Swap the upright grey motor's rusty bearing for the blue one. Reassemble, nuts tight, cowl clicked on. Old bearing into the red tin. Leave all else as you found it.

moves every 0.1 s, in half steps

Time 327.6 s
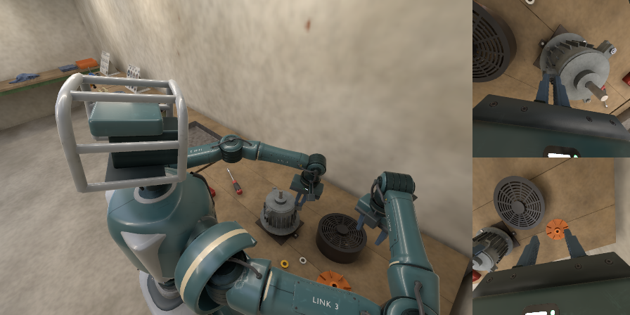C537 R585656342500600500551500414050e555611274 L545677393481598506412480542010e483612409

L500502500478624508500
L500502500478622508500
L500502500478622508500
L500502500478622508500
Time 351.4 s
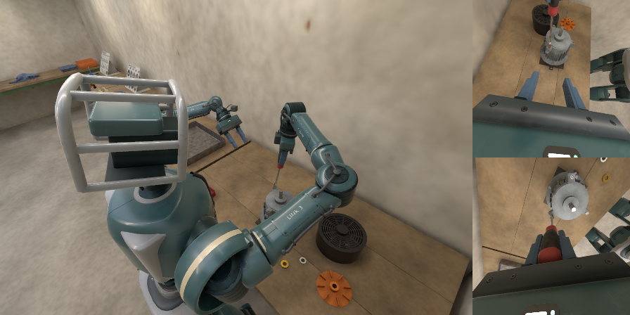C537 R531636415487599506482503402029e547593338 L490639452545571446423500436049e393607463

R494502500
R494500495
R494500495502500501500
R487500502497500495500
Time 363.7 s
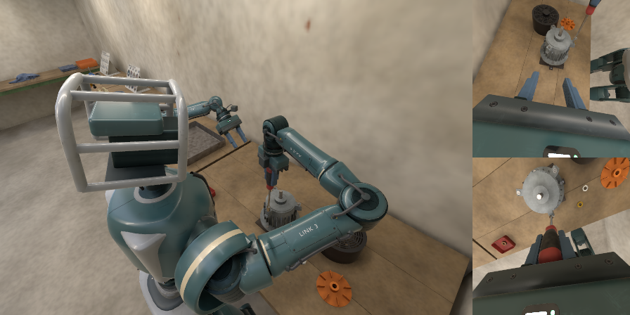C537 R516636387495600499547501412029e554595323 L490639452545571446423500436049e393607463

R497502500500512500500
R497502503497532500500
R500502503496548502500
R500502503496554502500
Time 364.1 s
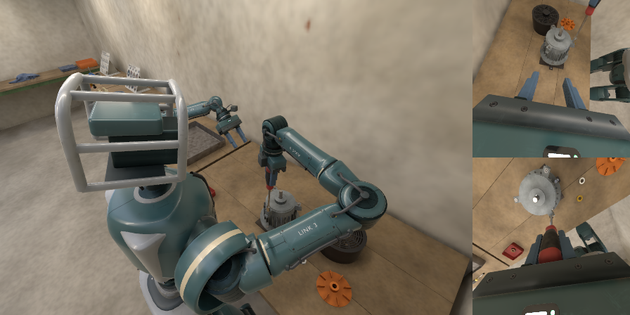C537 R516636388495600498524499403029e554594323 L490639452545571446423500436049e393607463

R500500500497556500500
R500498500497554500500
R500500500497554500500
R500502500497554500500
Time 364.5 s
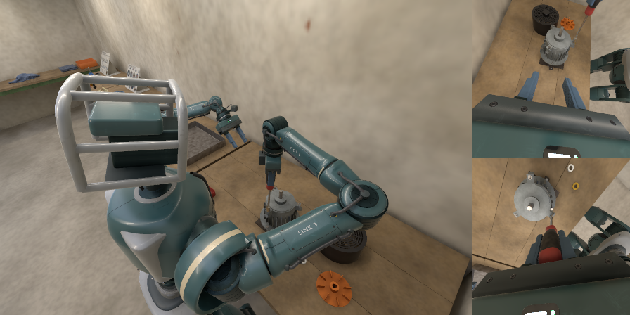C537 R516636388495600498485498401029e554593323 L490639452545571446423500436049e393607463

R500504500497554500500
R500504500497554500500
R502504501496554502500
R502504501496554502500
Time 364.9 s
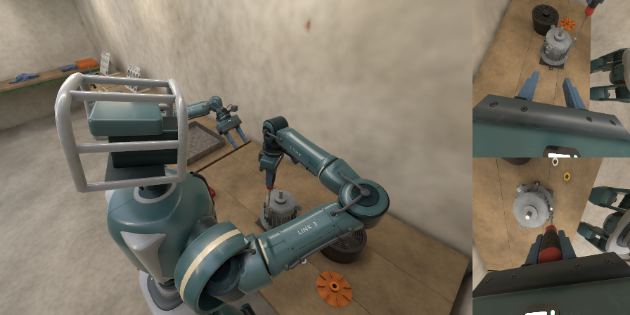C537 R516636388494600499450496414029e554591322 L490639452545571446423500436049e393607463

R500504503494556500500
R499504502496556499500
R499502502496556499500
R501502498497556500500
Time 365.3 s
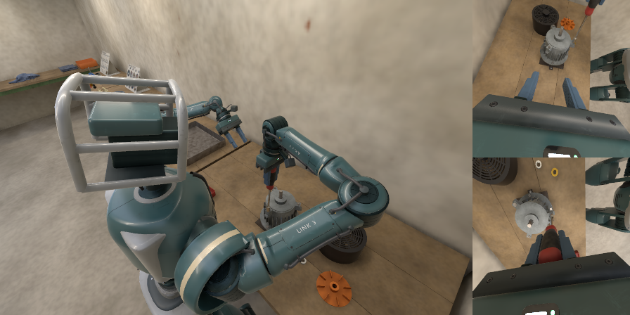C537 R516636388495600498421495439029e553590322 L490639452545571446423500436049e393607463

R500502500497550500500
R500504500497536500500
R499502502497526500500
R501502498499522502500
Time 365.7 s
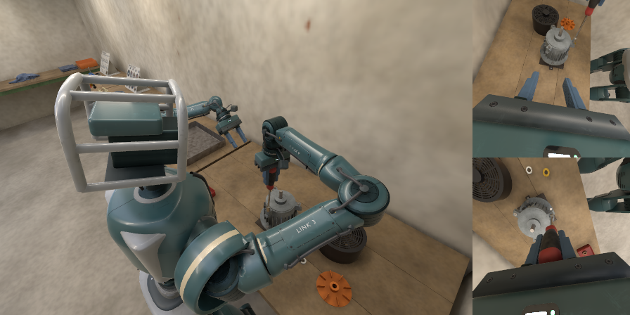C537 R516636388495600499410495458029e553588322 L490639452545571446423500436049e393607463

R501502498499522502500
R504502501497524503500
R502502504496524502500
R499502502497522500500
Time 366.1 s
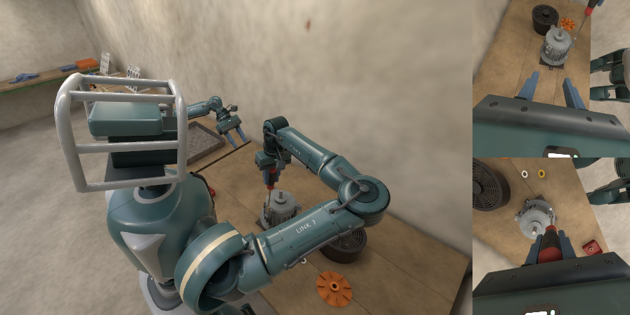C537 R517637388495600498405494470029e553588321 L490639452545571446423500436049e393607463

R499502502497522500500
R501502498499524502500
R500500500500498500500
hold
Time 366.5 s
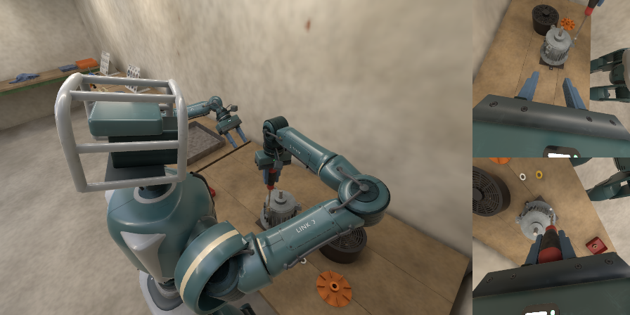C537 R517637388495600498404495474029e553588321 L490639452545571446423500436049e393607463

hold
hold
hold
R500492500
R500486500
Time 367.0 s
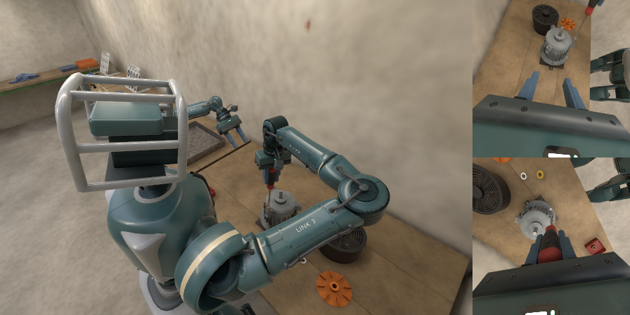C537 R517636388495600498404495473029e553588322 L490639452545571446423500436049e393607463

R500482500
R504480501500496500500
R526468501504474501500
R553458503507448504500
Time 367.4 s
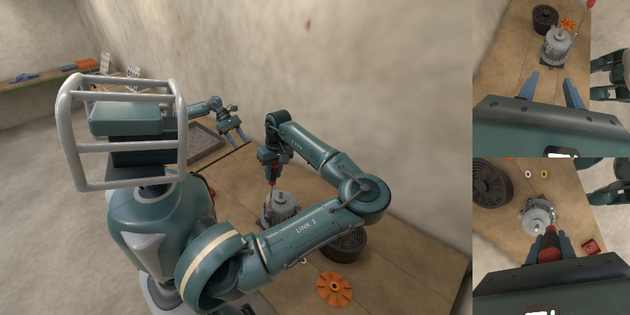C537 R518632388495600499406495466029e553586321 L490639452546571446423500436049e393607463

R585464501512428505500
R611480502513418506500
R624498502515412504500
R620510504516412503500
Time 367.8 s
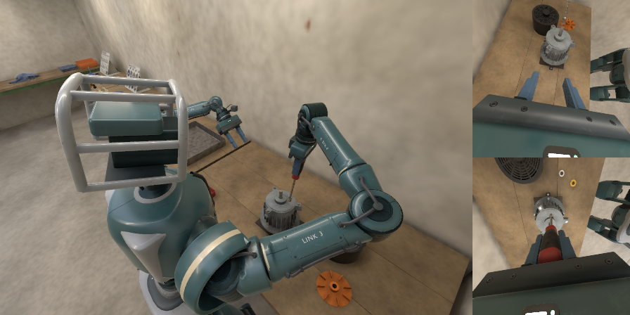C537 R542627388489599503445496416029e556592315 L490639452545571446423500436049e393607463

R594522503516420500500e509526486
R566530503514432499500
R534530503508458499500
R510522503
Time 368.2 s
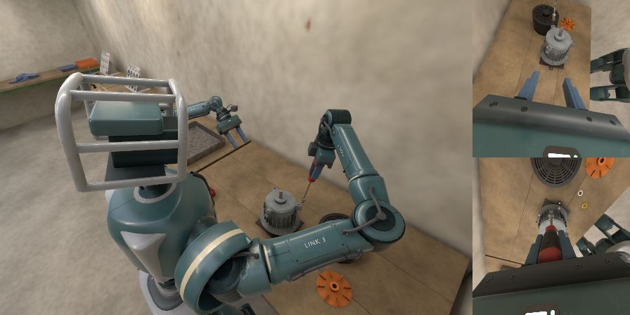C537 R554632389486599506482503402029e557597313 L490639452545571446423500436049e393607463

R500514503
R497510500
hold
R500502500
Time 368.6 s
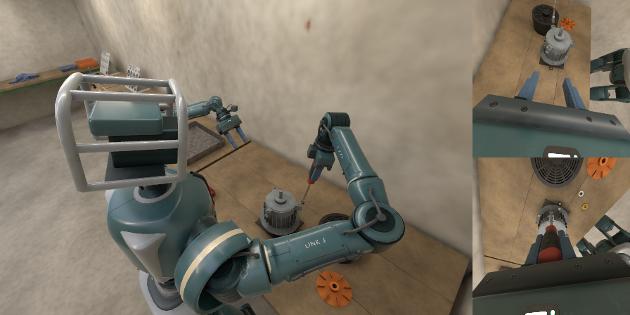C537 R554634389486599506482503402029e558599313 L490639452545571446423500436049e393607463

hold
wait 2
R496500502
R492500504
R489500504
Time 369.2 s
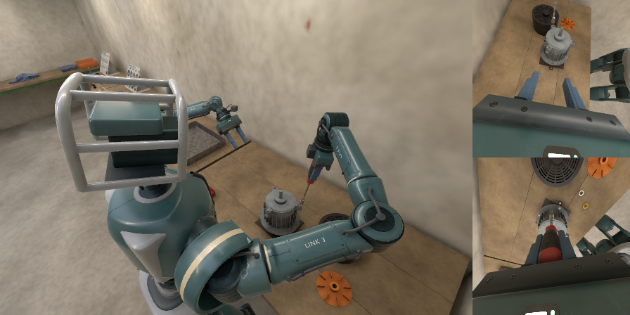C537 R553635390486599506482503402029e558599313 L490639452545571446423500436049e393607463

R490500505
R495502503
R499506502
R500508500
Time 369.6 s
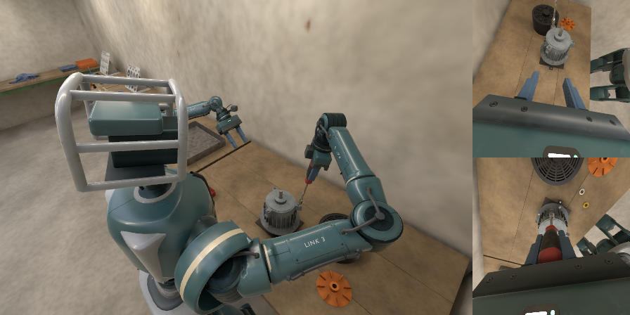C537 R552635390486599506482503402029e558599314 L490639452545571446423500436049e393607463

R500508500
R498508499
R498508499
R500500500
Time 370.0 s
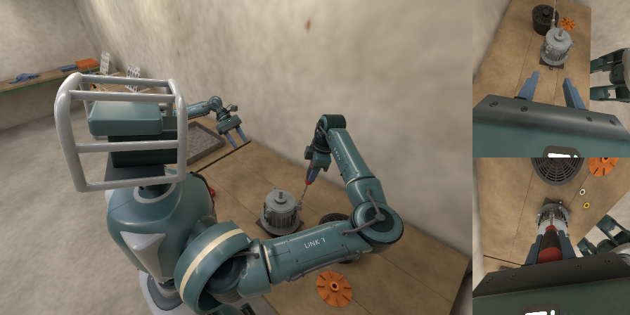C537 R552636390486599506482504402029e558599313 L490639452546571446423500436049e393607463

hold
hold
hold
hold
